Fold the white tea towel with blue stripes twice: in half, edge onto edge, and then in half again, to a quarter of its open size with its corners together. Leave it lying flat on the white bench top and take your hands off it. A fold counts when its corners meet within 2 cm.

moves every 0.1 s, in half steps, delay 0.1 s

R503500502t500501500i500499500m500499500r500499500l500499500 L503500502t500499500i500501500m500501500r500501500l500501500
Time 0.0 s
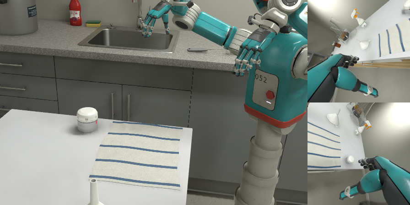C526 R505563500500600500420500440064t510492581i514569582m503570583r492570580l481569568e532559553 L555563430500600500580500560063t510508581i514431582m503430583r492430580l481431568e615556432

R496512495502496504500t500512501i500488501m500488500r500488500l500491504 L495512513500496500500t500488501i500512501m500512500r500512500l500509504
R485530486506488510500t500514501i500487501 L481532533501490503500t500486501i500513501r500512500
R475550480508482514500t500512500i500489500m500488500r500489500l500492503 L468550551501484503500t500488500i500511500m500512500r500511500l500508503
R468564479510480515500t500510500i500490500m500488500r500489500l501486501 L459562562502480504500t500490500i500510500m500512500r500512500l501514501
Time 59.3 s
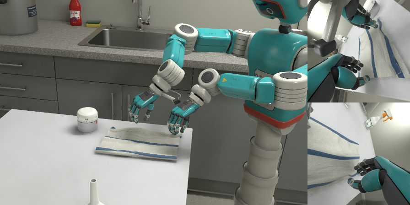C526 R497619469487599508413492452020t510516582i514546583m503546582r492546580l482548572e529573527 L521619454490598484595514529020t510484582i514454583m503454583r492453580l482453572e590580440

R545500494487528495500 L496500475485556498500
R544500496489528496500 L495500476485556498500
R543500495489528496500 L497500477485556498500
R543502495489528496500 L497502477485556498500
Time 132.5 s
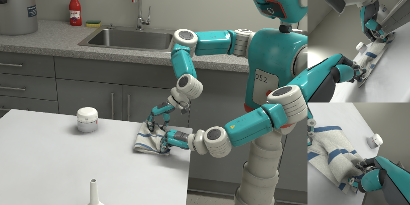C526 R508630473494599489400494503019t511518581i514547582m503548582r491542581l482543572e529578527 L513630448451582530575558467000t508467581i514470582m501469584r491471581l483470572e589590443

L506500494
L506500497500502500500
hold
Rm500500501
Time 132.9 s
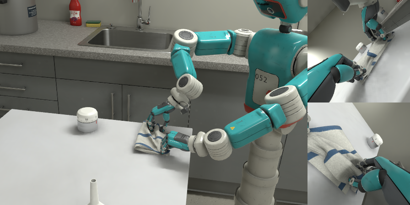C526 R508630473494599489400494503019t511518581i514547582m503548582r491542581l482543572e529578527 L513630447451581532574558466000t508467581i514470582m501469584r491471581l483470572e588591444

hold
hold
R503506502
Ri500499500l500499500
hold
Rm500499500
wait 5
Rt498491500
Rt497486501
hold
hold
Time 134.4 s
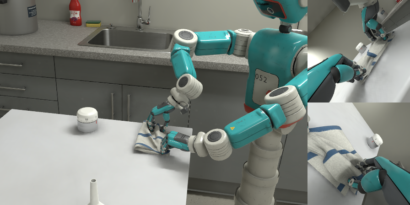C526 R508630473494599489400494503022t511515581i514546582m503547582r491542581l482542572e529578527 L513630447451581532574558466000t508467581i514470582m501469584r491471581l483470572e588591444

Rt497490501
Rt497490500
Rt497489500
R503508502502500501500
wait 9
R506506501500500500500
R505506503501500498500
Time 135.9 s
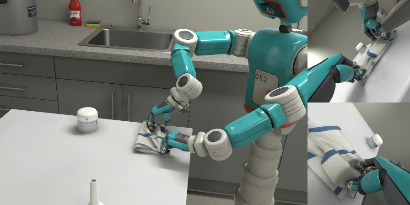C526 R508629473494599489400494503026t511510582i514546582m503547582r491542581l482542572e529578527 L513630447451581532574558466000t508467581i514470582m501469584r491471581l483470572e588591444

R503506502
hold
R503506502500500500500t497493500
Rt497493500
R503506502501500498500
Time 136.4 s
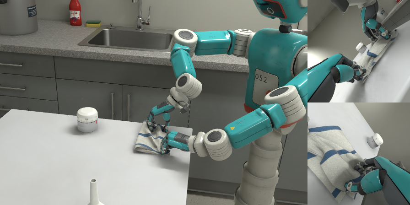C526 R508629473495599489400496503030t511507582i514546582m503547582r491542581l482542572e529578527 L513630447451581532574558466000t508467581i514470582m501469584r491471581l483470572e588591444

Rt496493500
hold
R503506502500498500500t496493499
Rt496493499
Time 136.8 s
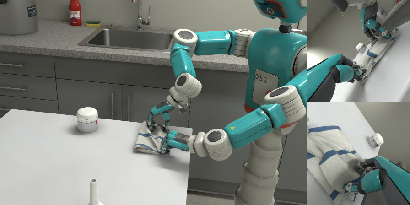C526 R508629473496599489400497503032t511504583i514546582m503547582r491542581l482542572e529578527 L513630447451581532574558466000t508467581i514470582m501469584r491471581l483470572e588591444

hold
hold
hold
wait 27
R505502503501502505500
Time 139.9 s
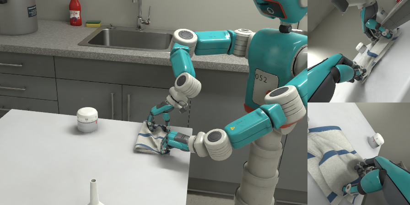C526 R508629473497599489400497503035t511501583i514546582m503547582r491541581l482542572e529578527 L513630447451581532574558466000t508467581i514470582m501469584r491471581l483470572e588591444

R506500501501502510500
R506500501500500512500
R505498503500500512500
R506500506
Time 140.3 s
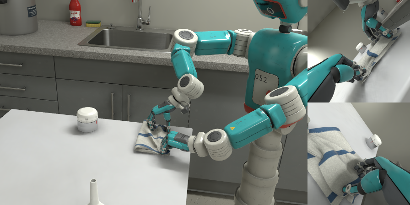C526 R508629473491599489400491503036t511501583i514546582m503547582r491541581l482542572e529578527 L513630447451581532574558466000t508467581i514470582m501469584r491471581l483470572e588591444

R505502508
R506502510
R506502510
R506502510
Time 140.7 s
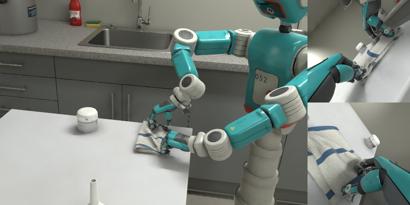C526 R509629475489599489401489504037t511500583i514546582m503547582r491541581l482542572e529577528 L513630447451581532574558466000t508467581i514470582m501469584r491471581l483470572e588591444

hold
hold
R502498501500500500500 L505498503
hold
hold
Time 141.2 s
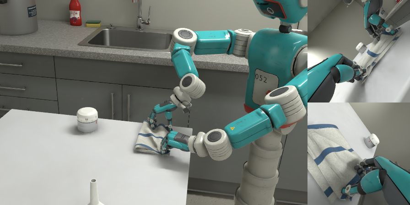C526 R509629475489599489401490504038t509498582i514546582m503547582r491541581l482542572e529577529 L513630447451581532574558466000t508467581i514470582m501469584r491471581l483470572e588591444

R503500502
hold
hold
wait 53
R504478500500498500500t501501500i500504501m500505501r500504500l500505501
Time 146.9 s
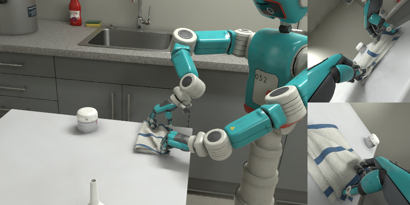C526 R509629475489599489401490504038t509498582i514546582m503547582r491541581l482542572e529577529 L513630447451581531574558466000t508467581i514470582m501469583r491471581l483470572e588591444

R504460500502492501500t501508500i500505501m500505500r500512500l500512500
R508464498505482503500t502505501i500498500m500498500r500500499l500499500
R511476497507470504500t501509501i500493499m500494499
R512484495509464505500t500502500i500505500m500504500r500506500l501506499
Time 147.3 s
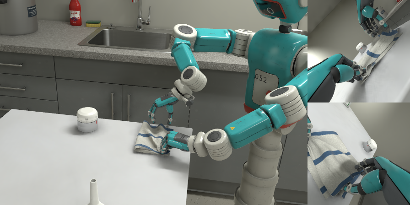C526 R510622475489599491401488491032t510505583i514545583m503547583r491545580l481545573e528573531 L513630447451581531574558466000t508467581i514470582m501469583r491471581l483470572e588591444

R513490494509464505500t500499499
R513494494509464505500t500498499
R513496494507464504500t500501499l500503500
R515496495507464504500t500502500i500499500m500499500
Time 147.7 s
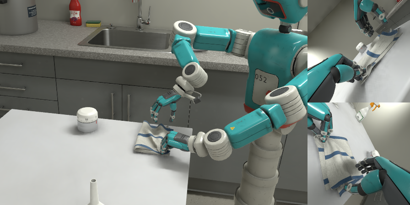C526 R512621473488599494407486467039t510505582i514553583m503554583r491554581l482555572e528572532 L513630447451581531574558466000t508467581i514470582m501469583r491471581l483470572e588591444

R515496495509464505500t500508500i500496500m500498500
R513498494509462505500t500502500i500501500m500501500
R513498494509462505500i500502500m500501500
R512498495510464503500
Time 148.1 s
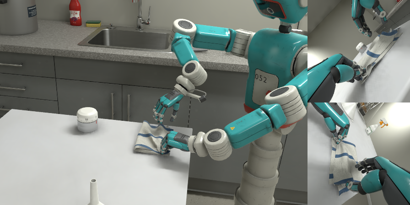C526 R514621472485599496422486439035t510509582i514553583m503554583r491554581l482555572e528571535 L513630447451582531574558466000t508467581i514470582m501469583r491471581l483470572e588591444

R515498495510464503500
R515500495509464505500
R515502495509464505500
R513502494507464504500
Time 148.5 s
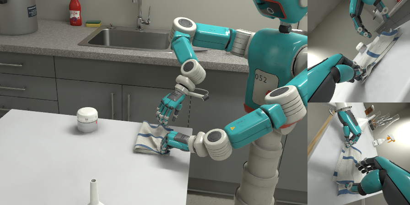C526 R517621470483598499441489420036t510508582i514554583m503554583r491554581l482555572e528570536 L513630447451582531574558466000t508467581i514470582m501469583r491471581l483470572e588591444

R513502494507464504500
R512502495509464505500
R512502495509464505500
R511504497508472502500
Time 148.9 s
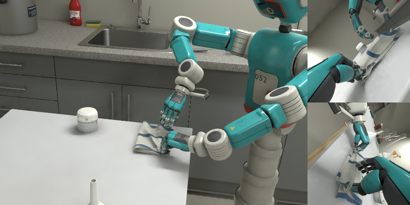C526 R519621469479598500465493407036t510508582i514554583m503554583r491554581l482555572e528569536 L513630447451582531574558466000t508467581i514470582m501469583r491471581l483470572e588591444

R511504497505478503500
hold
R504500500500496500500
hold
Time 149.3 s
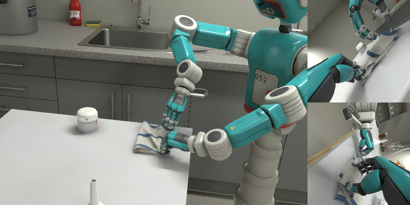C526 R520622469478598500475494403036t510508582i514554583m503554583r491554581l482555572e528568536 L513630447451582531574558466000t508467581i514470582m501469583r491471581l483470572e588591444

hold
hold
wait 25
R505506499502496504500t500505500i500495500m500495500r500495500l500495500
R510514494502494508500
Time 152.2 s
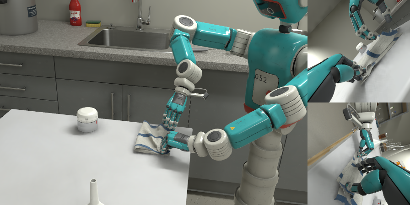C526 R520623468478597500476495403034t510509582i514553583m503553583r491553581l482554572e528568536 L513630447451582531574558466000t508467581i514470582m501469583r491471581l483470572e588591444

R509520496500494507500t500505500i500495500m500495500r500495500l500496500
R507522500500494504500t500502500i500498500m500499500r500497500l500497500
R503522502501496503500t501508499i500495499m500498500
R502518501t500502500i500498500m500499500e501508487
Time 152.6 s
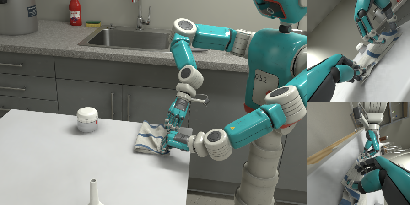C526 R521627468474597500480494402025t510514582i514548583m503548583r491548581l482549572e528571534 L513630447451582531574558466000t508467581i514470582m501469583r491471581l483470572e588591444

R499514502t500507498i500495499m500497499
R499510502t500498500i500501500m500499500
R499510502
R501508503t500496501
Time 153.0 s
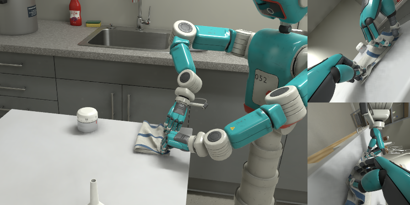C526 R520630468474597500480494402018t510518581i514545582m503546582r491548581l482549572e528572534 L513630447451582531574558466000t508467581i514470582m501469583r491471581l483470572e588591444

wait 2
Rt500496501
hold
L505498503
Rt501495501
hold
Rt501494501
hold
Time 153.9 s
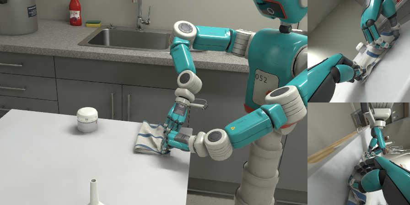C526 R520630468474597500480494402020t510517582i514546582m503546583r491548581l482549572e528573533 L513630447451581532574558466000t508467581i514470582m501469584r491471581l483470572e588591444

hold
Rt501493501
Rt501493502
hold
Rt501492501
hold
R499506502t501503500i500496500m500495500r500494500l500495500
R500504500
R499504497502502501500i500496500m500495500r500494499l500495500
R496506495500500500500t501505500i500496500m500495500r500493499l500495500
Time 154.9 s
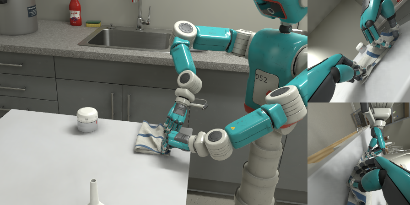C526 R520630467474596501480495402015t509517582i514543583m503542583r491542581l482544572e528572532 L513629447451582531574558466000t508467581i514470582m501469583r491471581l483470572e588591444

R497504494497500501500t501506500i500496500m500495500l500495500
R499504495t502507500i500496500m500495500r501495500l500494500
R500504496497498501500t502507500i500496500m500495500r501495500l500494500
R501504498496498500500t503508500i500496501m500495500r500495500l500494500
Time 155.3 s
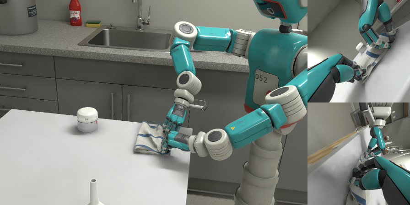C526 R519630466473596499480494402005t507521583i514537582m503536583r492535580l481537572e528573532 L513630447451582531574558466000t508467581i514470582m502470583r491472581l483470572e588591444

R501504498495500501500t503508500i500496501m500495500r500495500l501494500
Rt503509499i500495499m500494499r500495500l501495500
Rt503510498i500494498m500494499
Rt503509498i500498499m500497498
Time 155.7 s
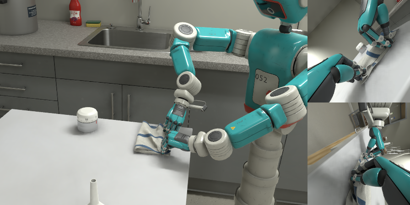C526 R519630465473596497480491402000t507524583i514531582m502533584r492529580l482531573e528574532 L513630447451582531574558466000t508467581i514470582m501470583r491472581l483470572e588591444

Rt504517495i499495498m501494497
Rt504523491i499492496m501492496
Rt504524490i499491496m501491496
hold
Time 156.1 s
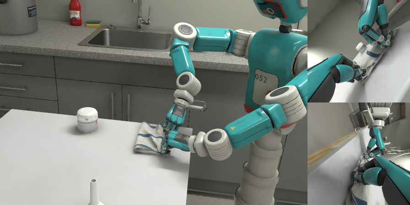C526 R519630465473596497480491402000t508531582i513531582m503531583r492528580l482530572e528574532 L513630447451582531574558466000t508467581i514470582m502470583r491472581l483470572e588591444

hold
Ri499491495
hold
hold
hold
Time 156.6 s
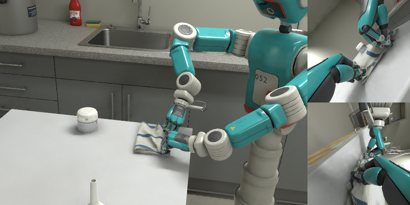C526 R519630465473596497480491402000t508533582i514530582m501531583r492528580l482530572e528574532 L513630447451581531574558466000t508467581i514470582m502470583r491472581l483470572e588591444

hold
Rt504517492
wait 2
R503500502
R503496502
R502488501
R503484499
